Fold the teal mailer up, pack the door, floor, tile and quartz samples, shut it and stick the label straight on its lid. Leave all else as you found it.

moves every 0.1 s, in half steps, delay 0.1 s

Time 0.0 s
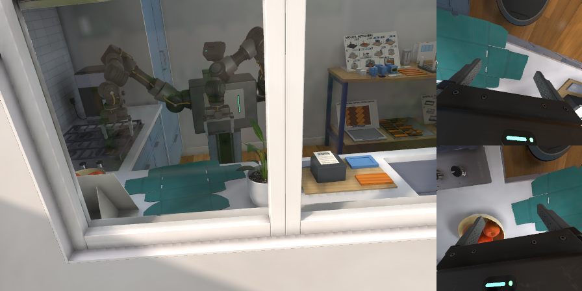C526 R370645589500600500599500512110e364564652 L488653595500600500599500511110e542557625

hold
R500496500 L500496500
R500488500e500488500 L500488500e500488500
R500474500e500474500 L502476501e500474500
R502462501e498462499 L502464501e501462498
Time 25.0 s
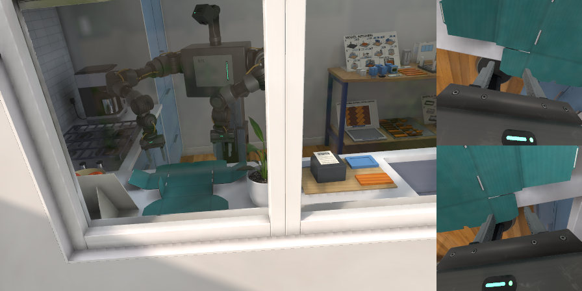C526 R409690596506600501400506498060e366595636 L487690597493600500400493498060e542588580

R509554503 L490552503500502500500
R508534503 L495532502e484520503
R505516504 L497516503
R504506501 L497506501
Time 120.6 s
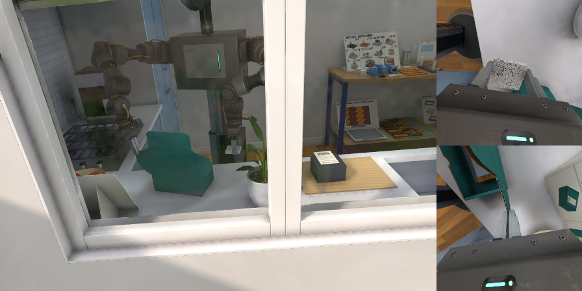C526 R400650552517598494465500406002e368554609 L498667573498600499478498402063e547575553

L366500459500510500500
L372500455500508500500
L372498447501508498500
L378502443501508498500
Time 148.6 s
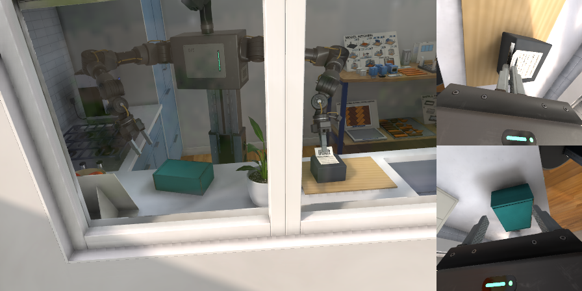C526 R404654569540591487530500595091e346564627 L602672564501590456502456410000e635589645

hold
L501504504
L501490490
R501500498 L502474477
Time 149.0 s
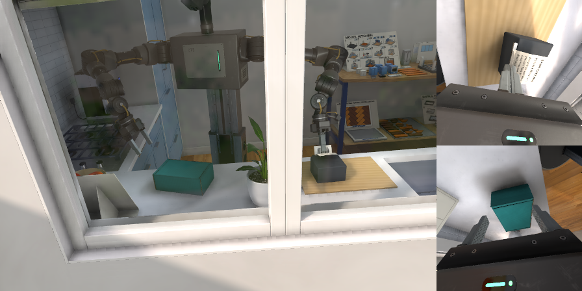C526 R404654570541591487530500595091e346564627 L602672567501590456502456410000e635589645

L501456466e502484469
L501448466e500484468
L500438464e501480466
L500432464e500478464
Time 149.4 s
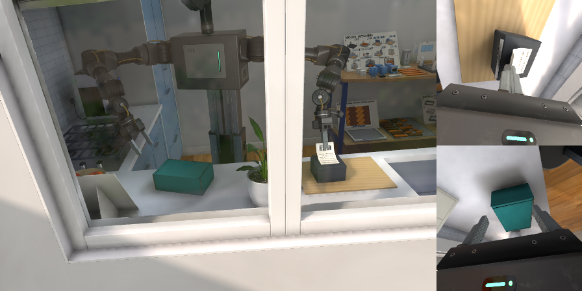C526 R404654569540591487530500595091e346564627 L602663560501590457502457410000e635585639

L501422462e500478464
L493420470502500501500e499468461
L451440500513506507500e499458453
L403468534523512512500e494456439
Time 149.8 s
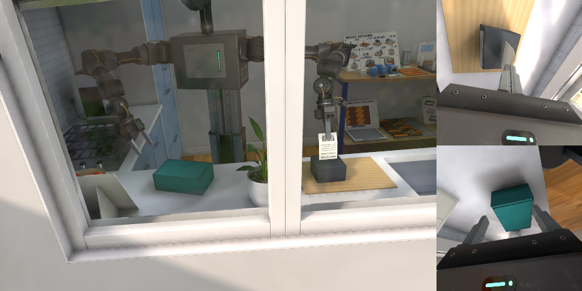C526 R404654569540591487530500595091e346564627 L601648554500591458502458409000e635579631

L372484551530516517500
L361486551531518519500
L358488543529516521500
L354488536525516519500
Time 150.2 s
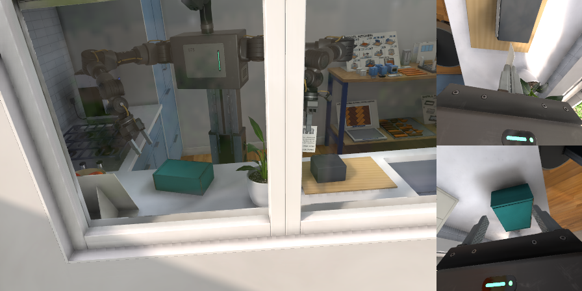C526 R404654569540591487530500595091e346564627 L576644563486596477496477403000e631571615

L353490527521516518500
L353492521517514517500
L353492514514512515500e427468388
L351494507509510512500
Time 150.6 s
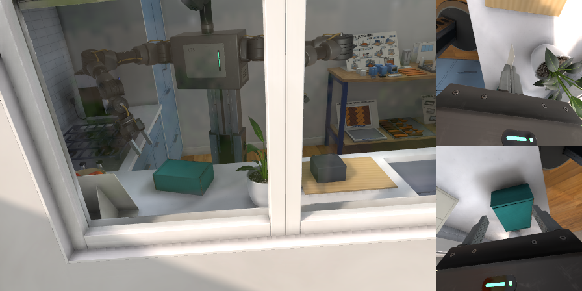C526 R404654569540591487530500595091e346564627 L546642569473596493488489401000e618565591

L354496500503508510500
L353500497499508508500
L355502491494506504500e367484396
L358504488489506502500e350482407
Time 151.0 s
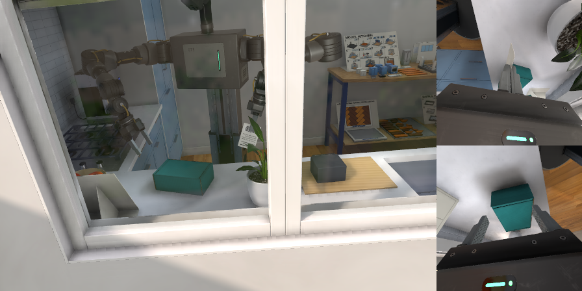C526 R404654569540591487530500595091e346564627 L516641569468595496483490402000e594561569

L355504483485504499500
L358504482482502498500
L359508478476502496500
L360510476473502493500e307482471
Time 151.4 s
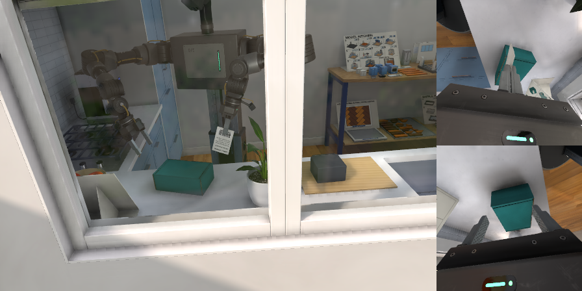C526 R404654569540591487530500595091e346564627 L487642565469594486480480404000e558558555

L362512475470502489500e297474493
L363512473466502488500e298478514
L365514474464500487500e306492534
L373514477467500486500e314494554
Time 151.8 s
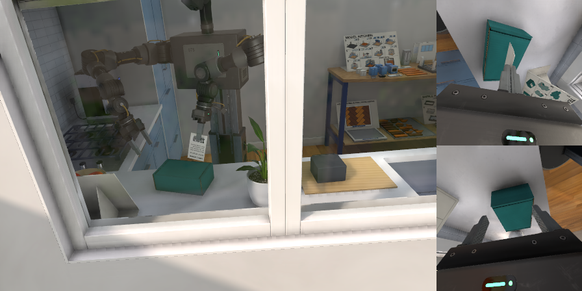C526 R404654569540591487530500595091e346564627 L459645560476591467476462411000e518555557

L395512480470500488500e343486562
L428508483475500491500e388494554
L462504489
L489502494494500498500
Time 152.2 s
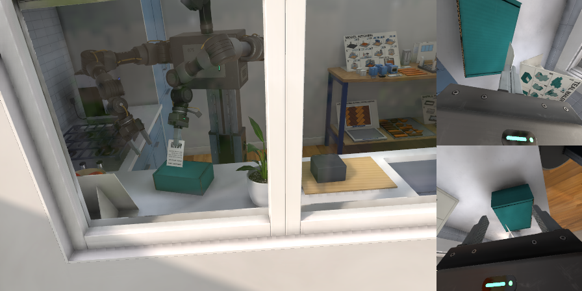C526 R403654570541590487530500595091e346564627 L438647557483585450473447419000e493554567

hold
hold
hold
hold
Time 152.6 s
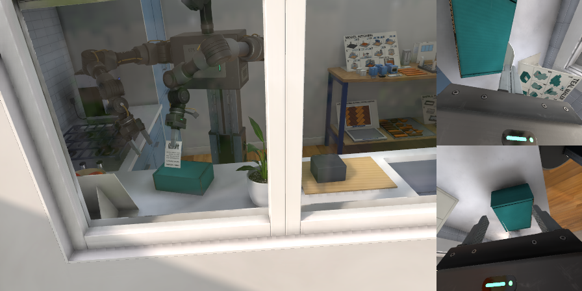C526 R404654569540591487530500595091e346564627 L439647557483585450473447420000e493554568

hold
hold
L502500501
hold
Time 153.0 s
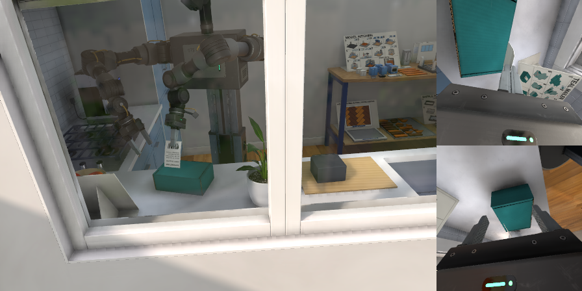C526 R404654569541591487530500595091e346564627 L438647557483585449473447420000e493554568

hold
hold
L498518495495500502500
L497536490488498504500
